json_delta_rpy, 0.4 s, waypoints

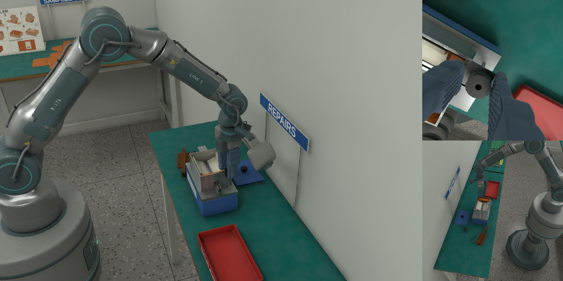R 603 86 154, -1 0 -100, 39 -92 0, 32. Base. Camera 438 -901 898, 9 84 -53, 99 -13 -3

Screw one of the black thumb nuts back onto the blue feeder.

{"arm": {"position": {"x": 7.5, "y": 7.8, "z": 1.0}, "rotation": {"roll": 0.4, "pitch": -0.1, "yaw": 46.0}}}
